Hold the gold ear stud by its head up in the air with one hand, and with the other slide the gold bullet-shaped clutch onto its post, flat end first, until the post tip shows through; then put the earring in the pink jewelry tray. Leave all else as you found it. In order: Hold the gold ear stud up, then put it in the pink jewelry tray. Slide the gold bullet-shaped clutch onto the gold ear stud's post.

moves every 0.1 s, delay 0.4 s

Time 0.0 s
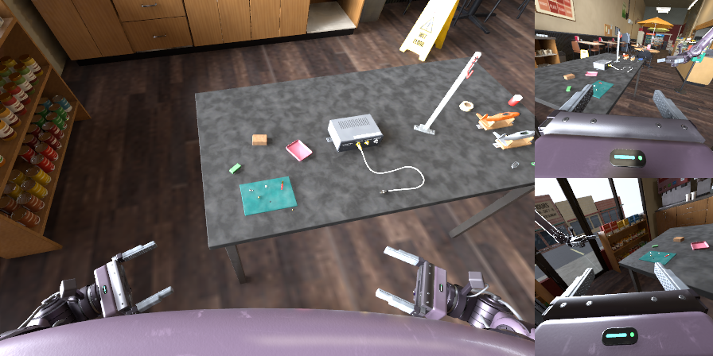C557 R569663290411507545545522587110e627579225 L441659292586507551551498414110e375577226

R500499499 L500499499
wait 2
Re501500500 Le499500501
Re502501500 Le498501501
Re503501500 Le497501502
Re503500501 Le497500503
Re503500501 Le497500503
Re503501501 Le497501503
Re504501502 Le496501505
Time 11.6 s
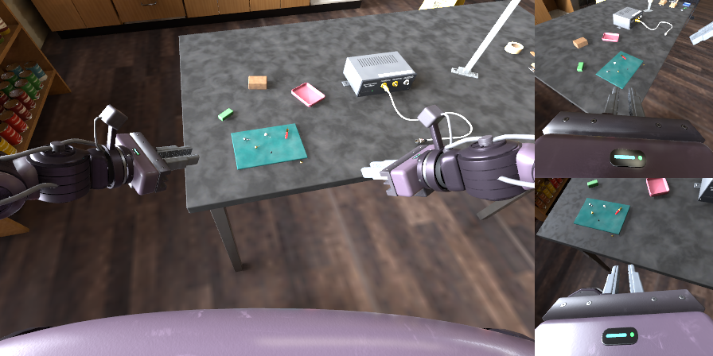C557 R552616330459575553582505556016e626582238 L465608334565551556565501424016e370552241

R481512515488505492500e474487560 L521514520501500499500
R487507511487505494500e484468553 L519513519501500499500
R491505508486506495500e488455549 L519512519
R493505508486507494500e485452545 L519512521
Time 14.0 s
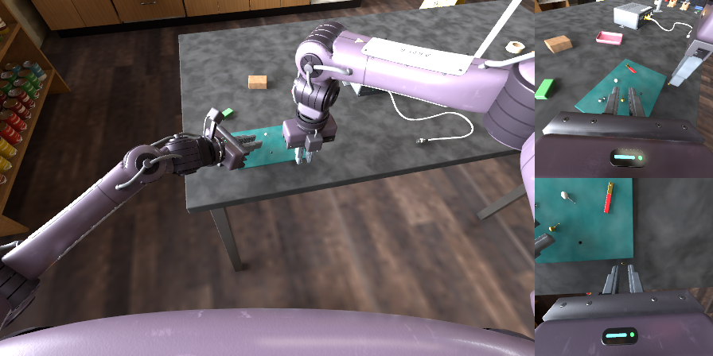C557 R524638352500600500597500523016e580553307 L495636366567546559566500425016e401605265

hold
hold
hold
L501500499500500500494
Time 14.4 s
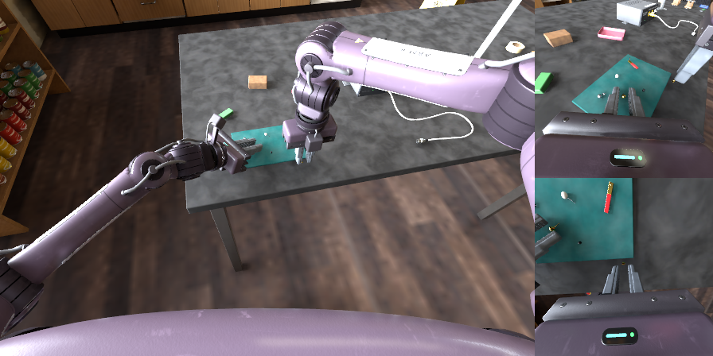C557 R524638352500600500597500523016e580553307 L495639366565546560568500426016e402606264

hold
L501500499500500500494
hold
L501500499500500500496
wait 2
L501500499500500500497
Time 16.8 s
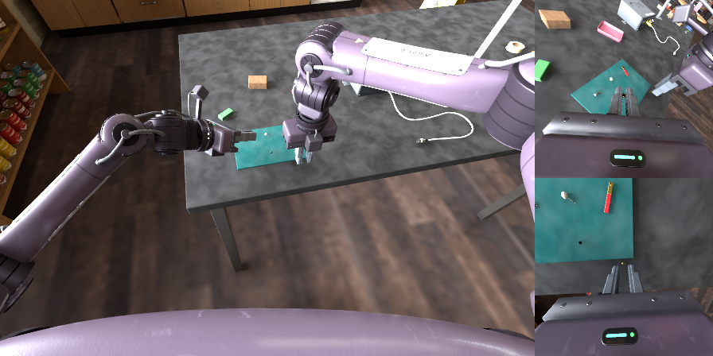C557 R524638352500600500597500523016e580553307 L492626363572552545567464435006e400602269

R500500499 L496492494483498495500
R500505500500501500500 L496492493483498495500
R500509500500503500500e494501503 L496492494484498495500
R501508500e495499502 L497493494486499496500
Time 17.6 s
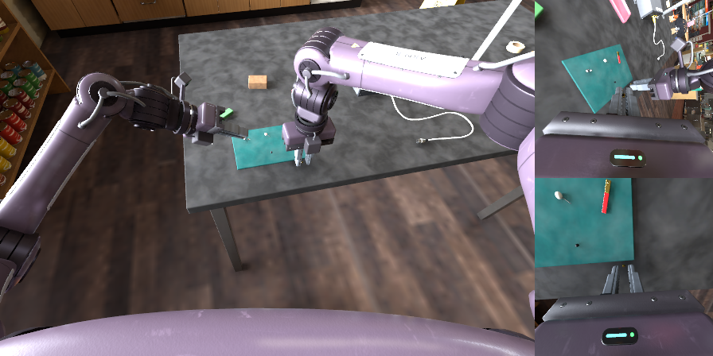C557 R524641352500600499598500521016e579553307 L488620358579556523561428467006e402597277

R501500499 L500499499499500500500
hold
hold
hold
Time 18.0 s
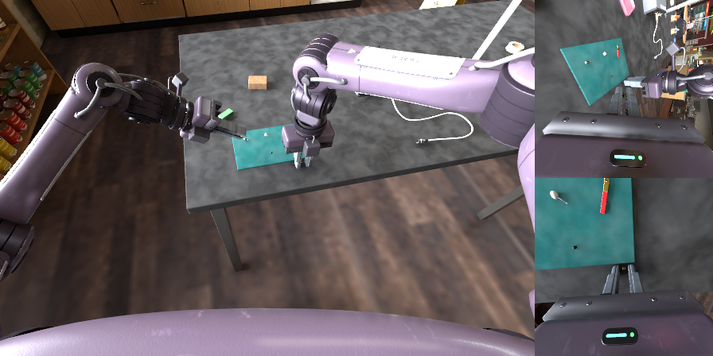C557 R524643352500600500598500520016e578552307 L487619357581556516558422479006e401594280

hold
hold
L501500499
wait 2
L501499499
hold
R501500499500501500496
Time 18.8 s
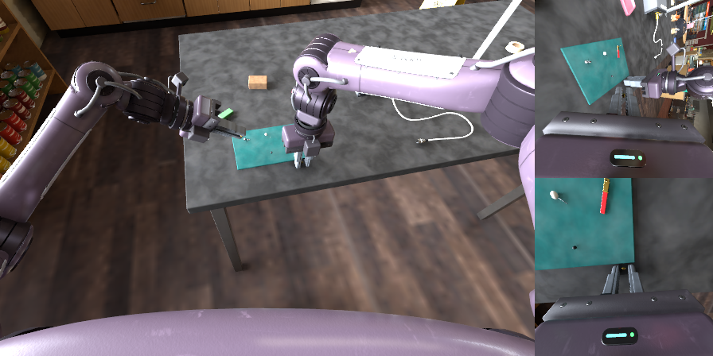C557 R524643352500600500598500520016e579552307 L487619357581556516559421480006e401593280

hold
R501500499500500500500
hold
R500500499500500500497
hold
R500500499500500500497
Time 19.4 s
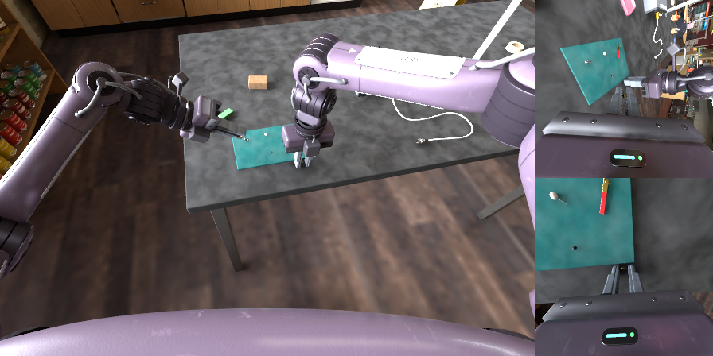C557 R524643352500600500598500519016e579552307 L487619357581556516559422480006e401593280

hold
hold
hold
hold
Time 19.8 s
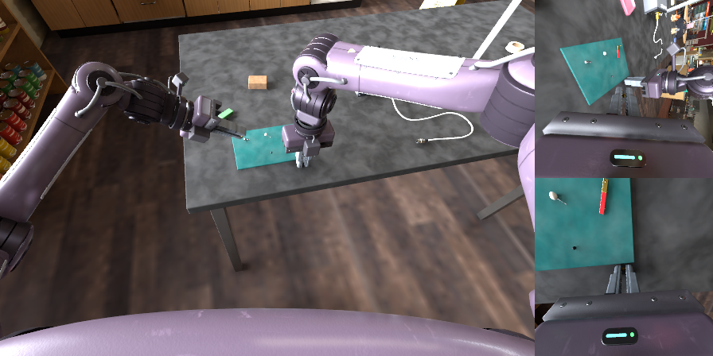C557 R524643352500600500598500519008e578552307 L487619357581556516559422480006e401593280

R501500499500500500506
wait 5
R501498497
R502496494e502494500
R502496492e504491500
R502498490e504492499
R502500491e503494499
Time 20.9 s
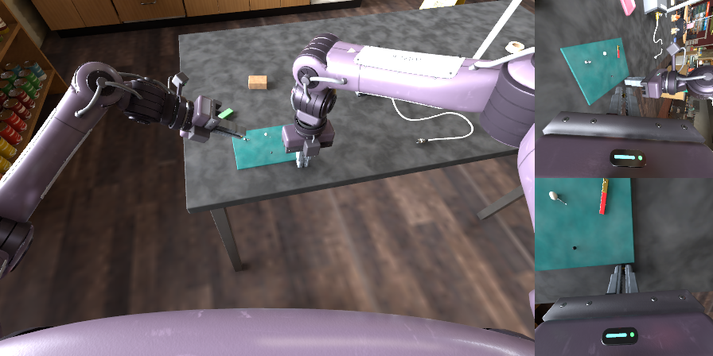C557 R524643352500600500598500519006e578552308 L487619357581556516559422480006e401593280

R502501494e500497500
R501502497e497497501
R500503498e497496501
R500501499
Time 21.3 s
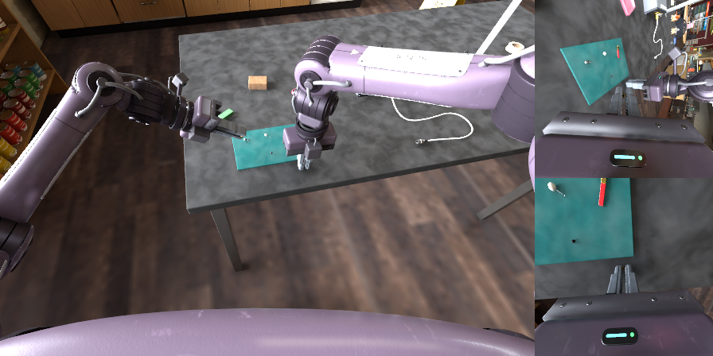C557 R525643350500600500598500519006e580549307 L487619357581556516559422480006e401593280

hold
hold
hold
R500500499501500500510
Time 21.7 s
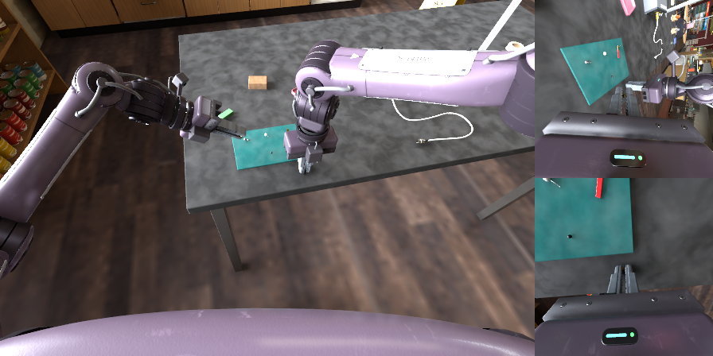C557 R525643348500600500598500519006e580546307 L487619357581557515559422480006e401593280

R500500499500500500508
hold
hold
hold
hold
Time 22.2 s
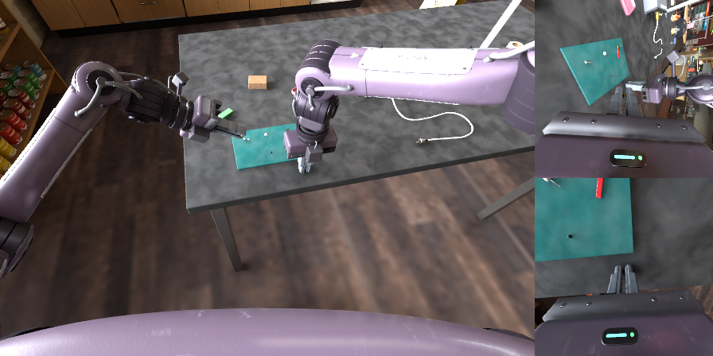C557 R525643348500600500598500519006e580546307 L487619357581556516559422480006e401593280

R501497499501498500500
R501490499501496500500
R501488500500489500500
R501492500500480500500
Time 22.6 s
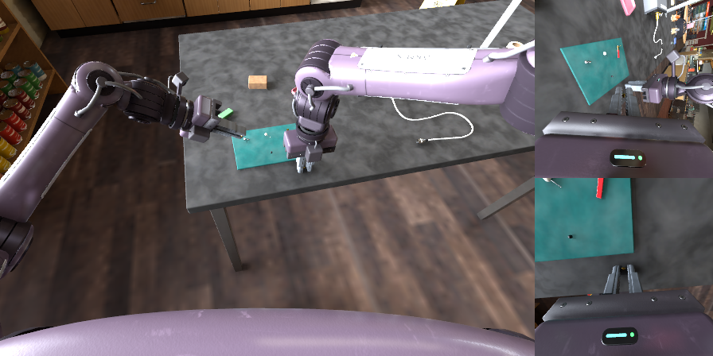C557 R525643348500600500598500519014e580546307 L487619357581556516559422480006e401593280

R502497499500472500500
R502498499500468500500
R501499499500467500500
R501499500500467500500
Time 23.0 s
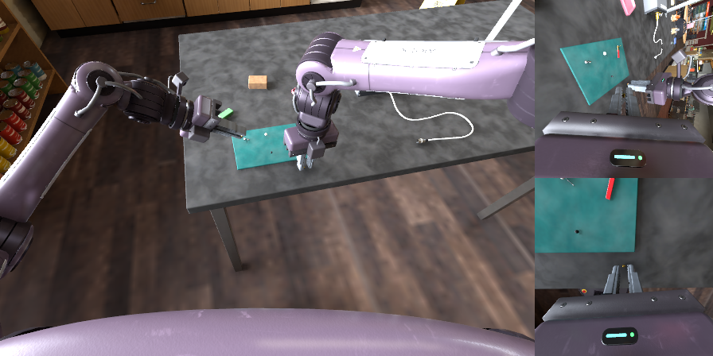C557 R525640348500600500595500532014e580544306 L487619357581556516559422480006e401593280

R502498500500467500500
R502498500500466500500
R501498499500466500500e493490500
R501498499500467500500
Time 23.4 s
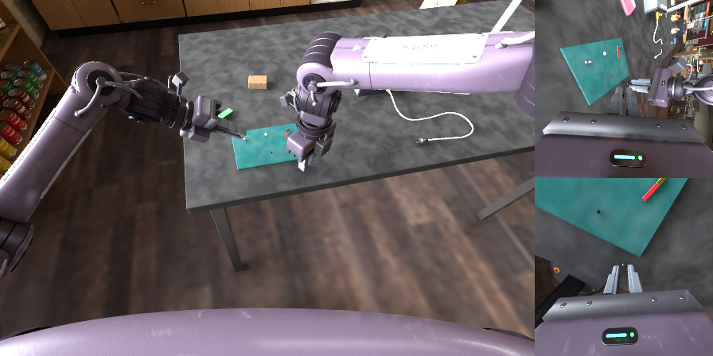C557 R526639348500600500569500573014e580541306 L487619357581557516559422480006e401593280

R502498500500470501500
R502499500500473501500
R501499499500478500500
R501499499500485500500
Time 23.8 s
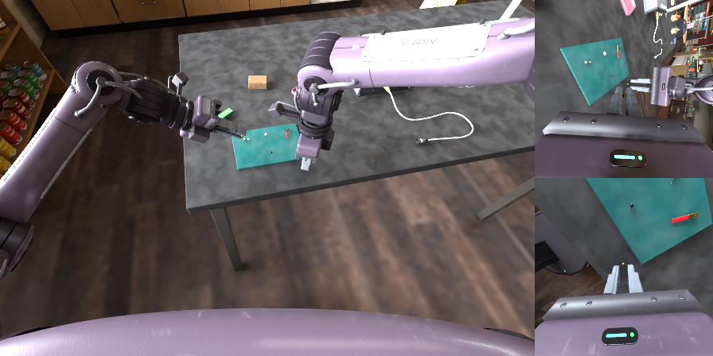C557 R526639349500600500523500597014e578537306 L487619357581556515559422480006e401593280

R501499499500492500500
R501499499500497500500
hold
R500499499500500500500
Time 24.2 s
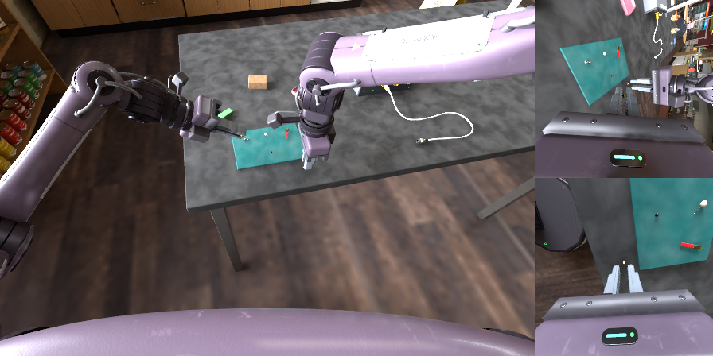C557 R526638349500600500485500599014e577533305 L487619357581556516559422480006e400593280

hold
R501502499
R501507500500501500500
R500510500
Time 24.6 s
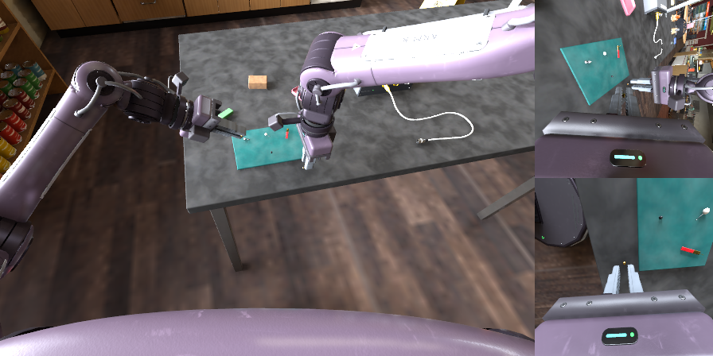C557 R527638349500600500481500598014e577533305 L487619357581556516559422480006e401593280

R500508499
R501505499
R501503499
R501502499
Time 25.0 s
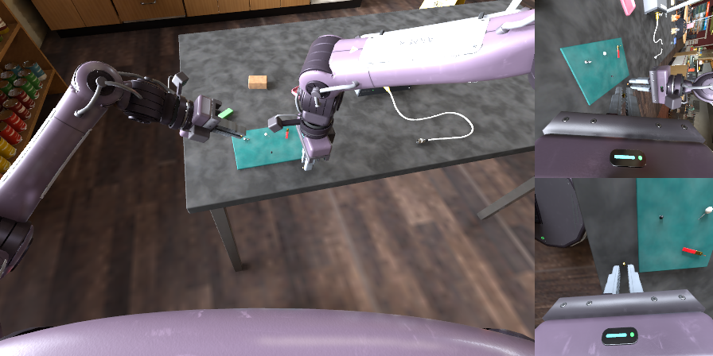C557 R527640349500600500481500598014e576534306 L487619357581556516559422480006e401593280

hold
hold
R500500499500501500486
hold
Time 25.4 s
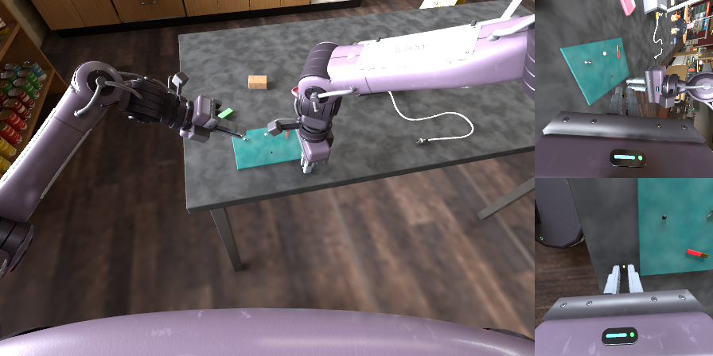C557 R526643349500600500481500598014e576536306 L487619357581556516559422480006e401593280

hold
hold
R501500499
hold
hold
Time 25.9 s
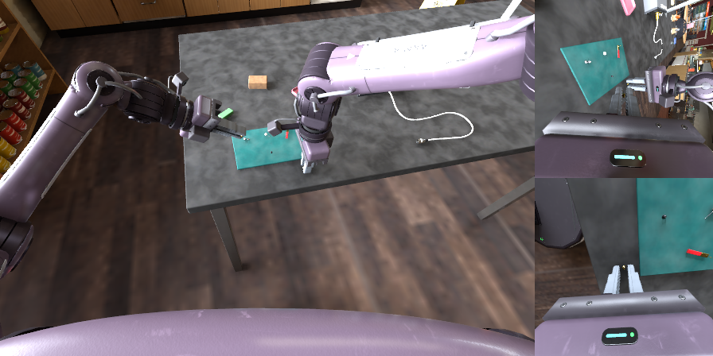C557 R526643349500600500482500598014e576536306 L487619357581556516559422480006e401593280

hold
R501490499
R500480499501500501500
R494477501503499505500
R489481502504499508500
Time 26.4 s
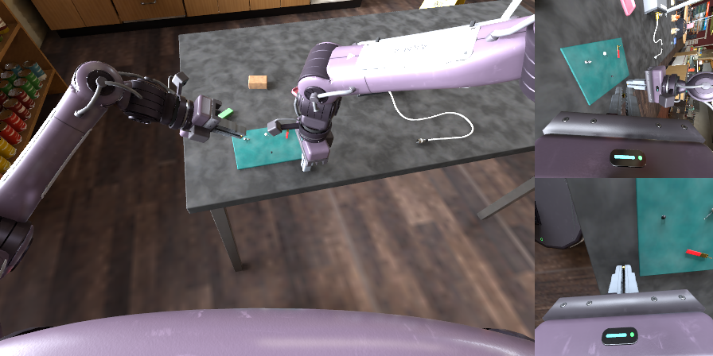C557 R526643350500600500482500598004e576536306 L487619357581556516559421480006e401593280

R485487504506499511500
R482491505508498514500
R481493505509498515500
R480493505509499515500
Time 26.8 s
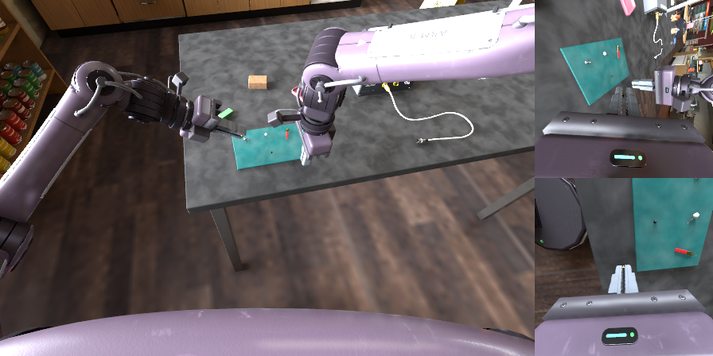C557 R525635350495600503481496598004e579532305 L487619357581556515559421480006e401593280

R480492504509499515500
R480492505509499515500
R481492505509499515500e515510494
R481492505509498515500
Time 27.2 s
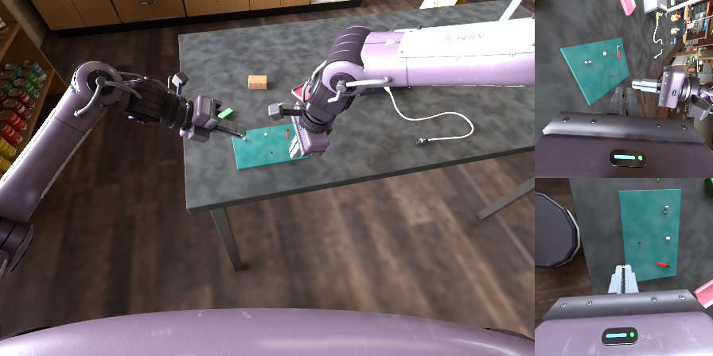C557 R516632353475596514481481596004e588534302 L487619357581556515559422480006e400593280

R481492504509499515500
R481492504509499515500
R483492504509499514500
R484492503508499512500
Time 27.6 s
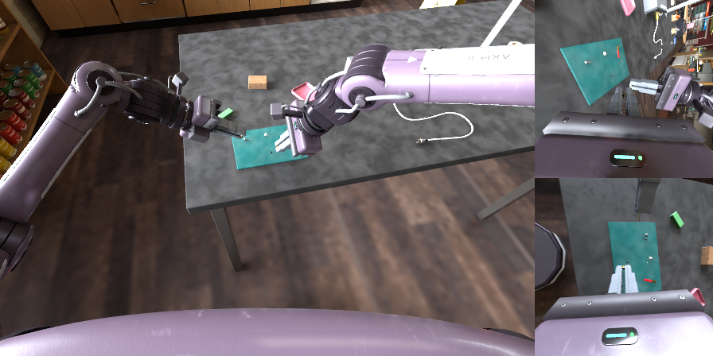C557 R507629355454585526486464592004e596538298 L487619357581556516559422480006e400593280

R485493502506499510500
R486494501505500507500
R487496499503500504500
R487497498
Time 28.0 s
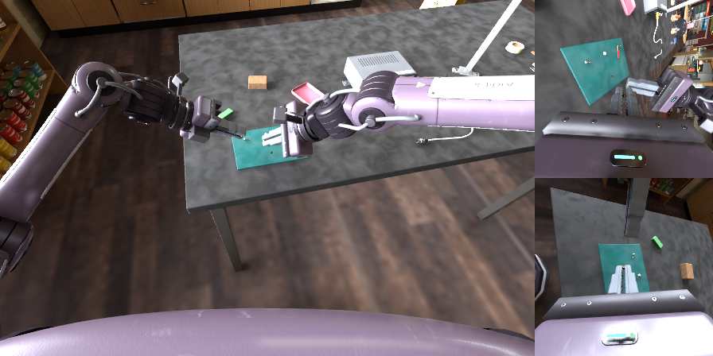C557 R500626357439571535493451587004e601545296 L487619357581557515559422480006e400593280

R493498498
R498498498
hold
hold
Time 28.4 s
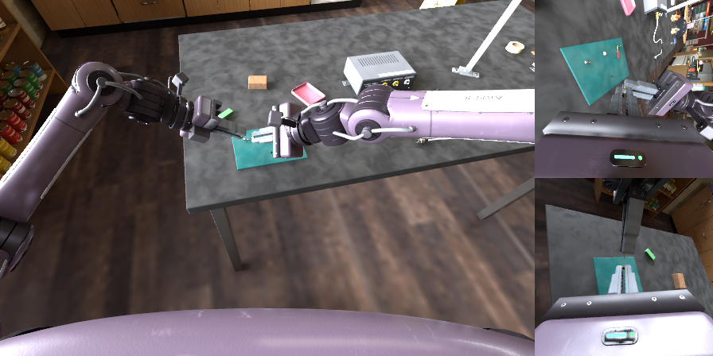C557 R493623358431561539498445583004e601549296 L487619357581557516559422480006e400593280

hold
R500499500501499501500
R499499500
hold
hold
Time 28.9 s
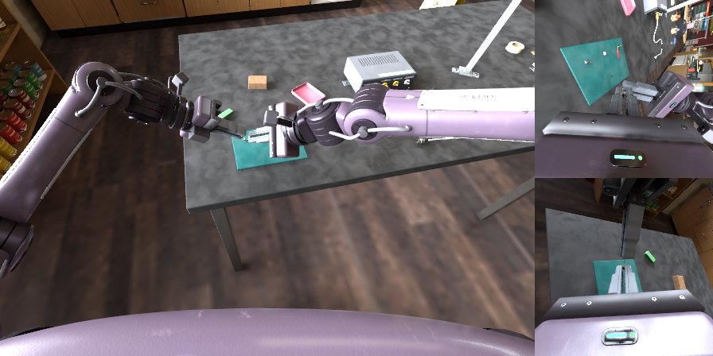C557 R492623358431561539498445583004e600549297 L487619357581557516559422480006e400593280

R499499499500499500500
hold
R500499499501499501500
R500499499
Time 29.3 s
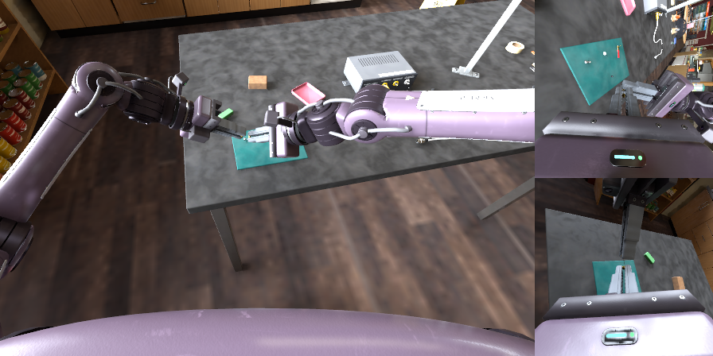C557 R491623358430560539498444583004e600549297 L487619357581557516559422480006e400593280

R500499499
R499498499
R499499499500499500500
hold
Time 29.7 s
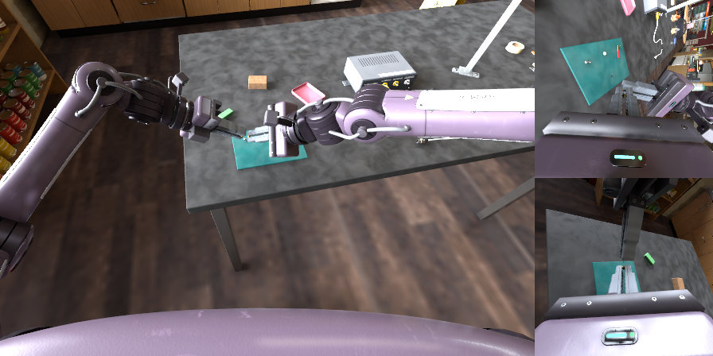C557 R491623358429560538497444583004e600549297 L487619357581557516559422480006e401593280

hold
hold
R500498499
hold
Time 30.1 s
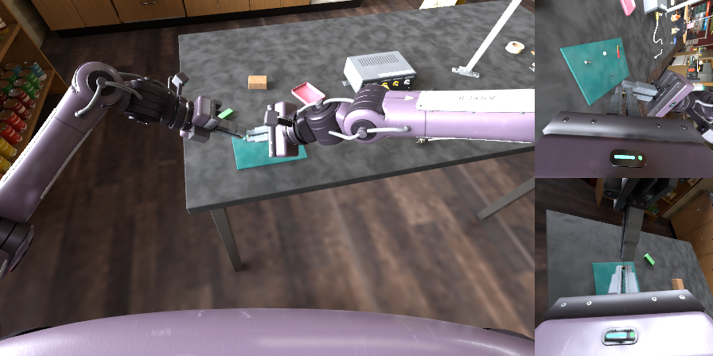C557 R491623358429559538497444582004e600549297 L487619357581557516559422480006e401593280

hold
hold
R500499500
hold
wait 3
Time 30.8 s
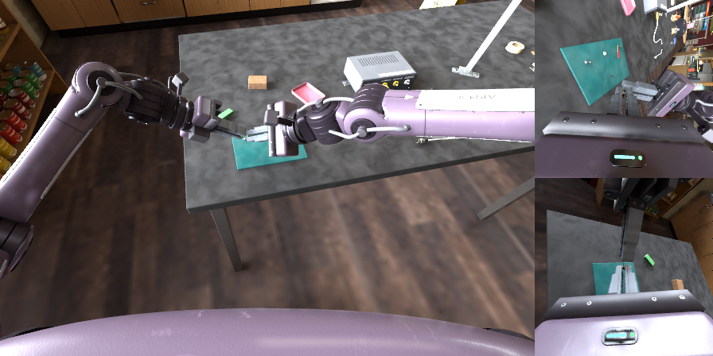C557 R490623358429559537496444582004e600549297 L487619357581557516559422480006e401593280

R500499498
R499499498
hold
R499498499
R499498498
hold
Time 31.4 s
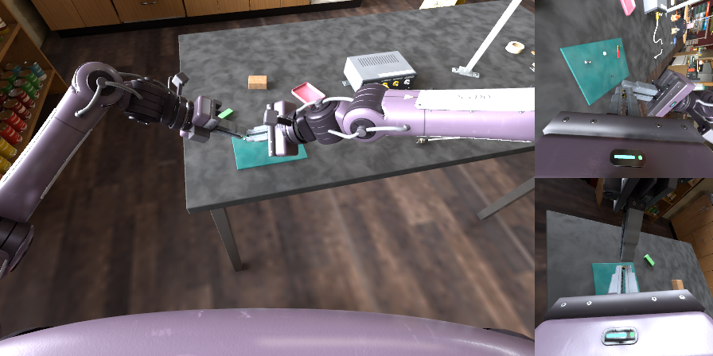C557 R490622358429559537496444582004e600549297 L487619357581557516559422480006e400593280

hold
hold
R499498499
R499498498
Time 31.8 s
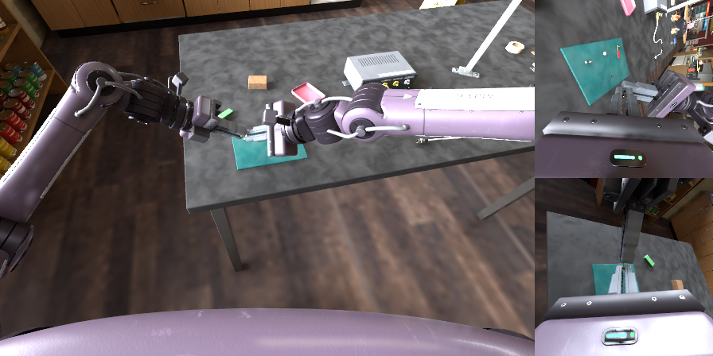C557 R490622358429559537496444582004e600549297 L487619357581557516559422480006e400593280

R498497498
R498497497
R497497497
R497497497
R498497497
R498497497
